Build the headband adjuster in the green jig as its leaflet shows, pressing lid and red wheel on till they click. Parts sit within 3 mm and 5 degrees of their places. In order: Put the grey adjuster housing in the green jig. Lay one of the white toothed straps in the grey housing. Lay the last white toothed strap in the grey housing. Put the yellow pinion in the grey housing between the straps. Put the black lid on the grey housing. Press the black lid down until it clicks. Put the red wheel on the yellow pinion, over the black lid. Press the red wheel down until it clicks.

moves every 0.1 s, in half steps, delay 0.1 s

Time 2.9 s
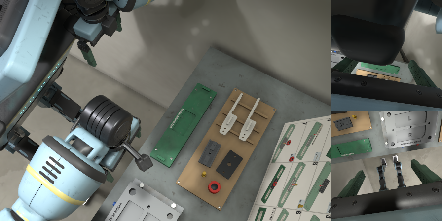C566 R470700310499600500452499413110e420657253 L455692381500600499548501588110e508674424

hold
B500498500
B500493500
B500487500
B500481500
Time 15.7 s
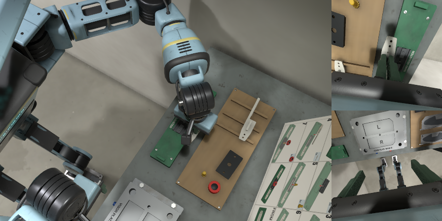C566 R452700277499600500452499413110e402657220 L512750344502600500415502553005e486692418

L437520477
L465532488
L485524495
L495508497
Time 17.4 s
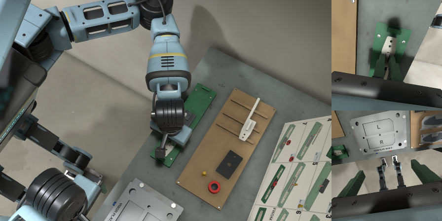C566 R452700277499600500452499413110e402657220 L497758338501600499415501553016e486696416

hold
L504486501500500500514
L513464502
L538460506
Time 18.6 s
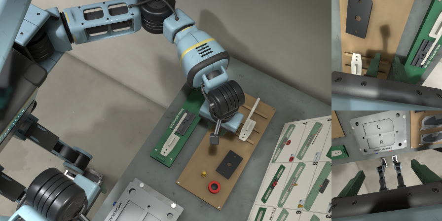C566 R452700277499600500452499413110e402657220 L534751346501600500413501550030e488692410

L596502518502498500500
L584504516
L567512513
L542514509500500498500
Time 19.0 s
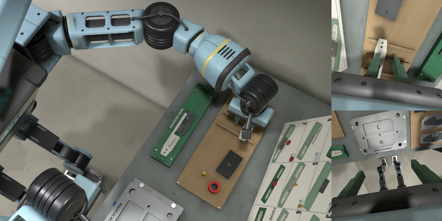C566 R452700277499600500452499413110e402657220 L553751350500600500413500549030e491693398

L519508503
hold
hold
hold
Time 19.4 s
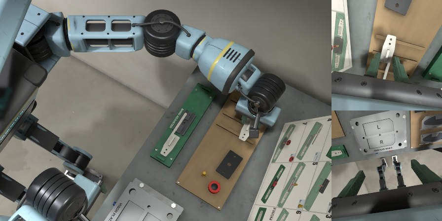C566 R452700277499600500452499413110e402657220 L557753350501600500413501549030e491694392

L500516500500500500488
L500530500
L500524500500500500492
L500508500
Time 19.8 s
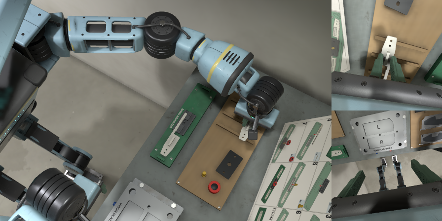C566 R452700277499600500452499413110e402657220 L557757350501600500413501549013e491695392

hold
hold
L500500500500500500487
hold
hold
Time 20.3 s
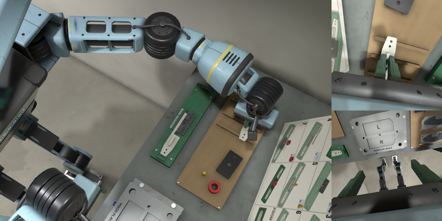C566 R452700277499600500452499413110e402657220 L557757350501600500413501549005e491696392

hold
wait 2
L489474506500498500500
L478452512500490500500
L467460518500466500500
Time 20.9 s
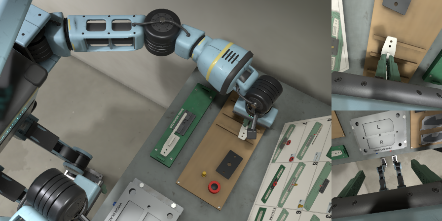C566 R452700277499600500452499413110e402657220 L555754351501600500412501548005e491695394

L457484522500442500500
L461496519502430500500
L468498516500428500500
L474500513500428500500e495494527
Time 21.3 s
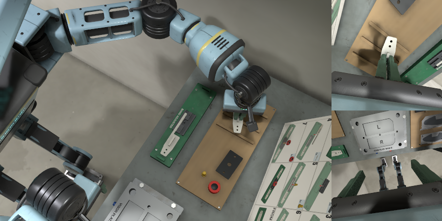C566 R452700277499600500452499413110e402657220 L547750355502600501400502507005e489693406

L476500512500426500500
L478500512500426500500
L478500512500426500500
L476500512500428500500
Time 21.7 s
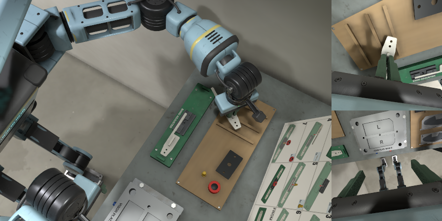C566 R452700277499600500452499413110e402657220 L542750358501600501412502453005e488692413

L476500512500428500500
L476500512500426500500
L475500510500426500500
L478500512500426500500
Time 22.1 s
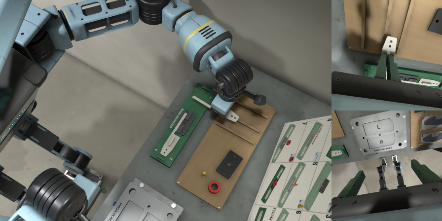C566 R452700277499600500452499413110e402657220 L537750361501600501449501414005e485692418

L478500512500428500500e491496520
L476500512500428500500e490492522
L475500510500426500500
L476502512500426500500
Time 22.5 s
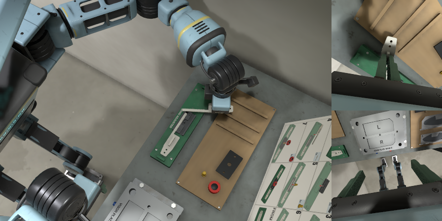C566 R452700277499600500452499413110e402657220 L532750363501600500501500400005e483692423

L476500512500426500500
L476500512500428500500
L474500513500428500500
L468502516500426500500
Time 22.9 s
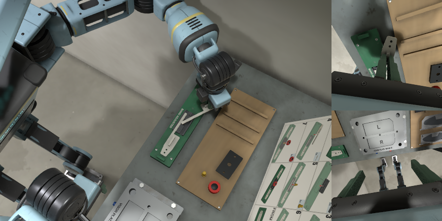C566 R452700277499600500452499413110e402657220 L526750366500600500554500416005e481692428

L463506519500430500500
L465520518500452500500
L470532515500474500500
L483526507
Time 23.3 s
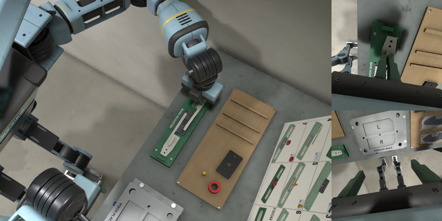C566 R452700277499600500452499413110e402657220 L519753370501600500584499445005e477693434

hold
hold
hold
L500506502
L502512502500498500500
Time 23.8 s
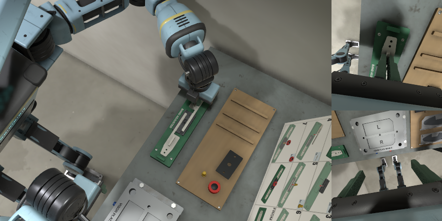C566 R452700277499600500451499413110e402657220 L517755370500600500585499447005e476694436

L502514502
L500512500
hold
L500506500
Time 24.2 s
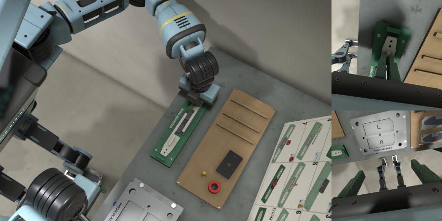C566 R452700277499600500452499413110e402657220 L518757370500600499585499448005e475694436

hold
hold
L500500500500500500511
hold
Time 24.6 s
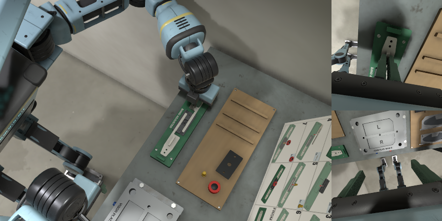C566 R452700277499600500452499413110e402657220 L517758370501600500585499448005e476695436

hold
hold
L501486494500500500518e504486497
L501462482e508482490
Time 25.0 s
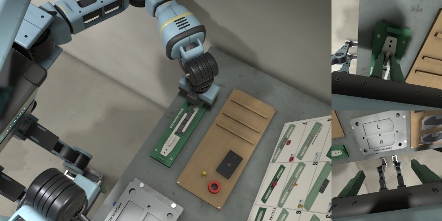C566 R452700277499600500452499413110e402657220 L517758370500600500585500448023e476695436

L504456455
L504474420
L506490397500500500500
L509498391
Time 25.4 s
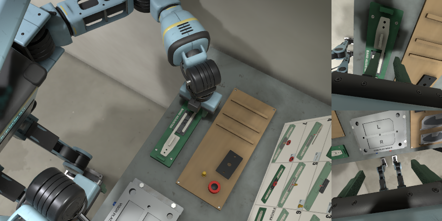C566 R452700277499600500452499413110e402657220 L518751357500600500585499448034e480692429

L510500393
L508500393
L507500391e525498402
L508500393
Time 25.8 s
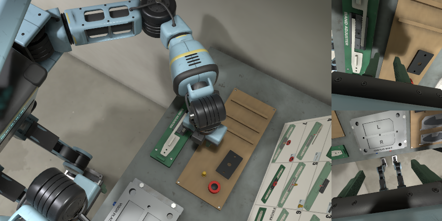C566 R452700277499600500452499413110e402657220 L520751334500600500585500448034e489694408

L505504404
L505514424
L503514449
hold
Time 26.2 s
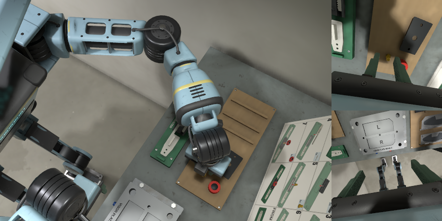C566 R452700277499600500452499413110e402657220 L521752315500600500585500448034e492694388

L502500498
hold
L500500500
L500506500500500500488
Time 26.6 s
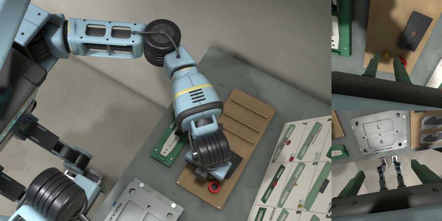C566 R452700277499600500452499413110e402657220 L521753313501600500585499448034e492695386

L500518500500498500500
L500526500
L500526500
L500518500
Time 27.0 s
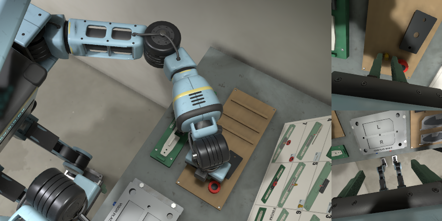C566 R452700277499600500452499413110e402657220 L521757313501600500586499449022e491696386

L500508500
hold
L498500500500498500496
hold
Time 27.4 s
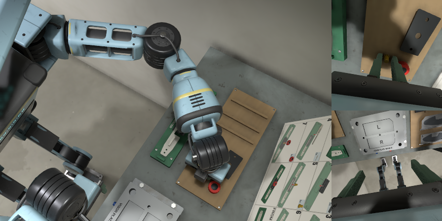C566 R452700277499600500452499413110e402657220 L521758313501600499586499449020e491698385

L500500500
L502500500500500500482
hold
hold
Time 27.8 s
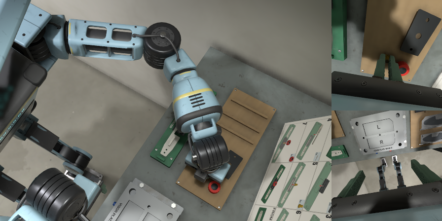C566 R452700277499600500452499413110e402657220 L521758313501600499586499449009e491698385

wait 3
L498474502
L496452511
L488452539
L478470569500502500500
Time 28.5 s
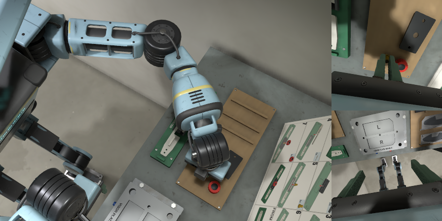C566 R452700277499600500452499413110e402657220 L521753314501600499586499449009e492695387

L472484584
L469496589500504500500
L469502589500504502500
L471502588e474492586
